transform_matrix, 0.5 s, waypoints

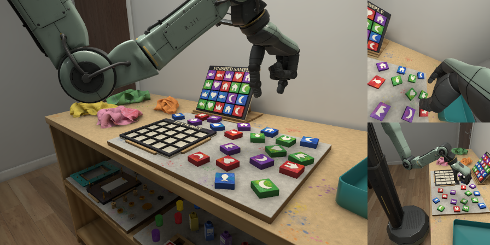R 576 -279 214, 0 0 -100, 90 -44 0, 33, tips 20 20 149, 20 92 150, 8 52 89, -13 48 80. Base. Camera -26 -542 348, 68 65 -33, 68 -73 -5
matrix: 0.435 0.900 0.000 0.576 0.900 -0.435 0.002 -0.279 0.002 -0.001 -1.000 0.214; gripper: 0.033; thumb: 0.020 0.020 0.149; index: 0.020 0.092 0.150; middle: 0.008 0.052 0.089; ring: -0.013 0.048 0.080
base: 0.000 0.000 0.000

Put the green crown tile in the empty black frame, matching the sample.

matrix: 0.433 0.901 0.001 0.609 0.901 -0.433 -0.005 -0.361 -0.004 0.003 -1.000 0.066; thumb: 0.020 0.021 0.149; middle: 0.008 0.052 0.090; ring: -0.013 0.048 0.079
base: 0.000 0.000 -0.001
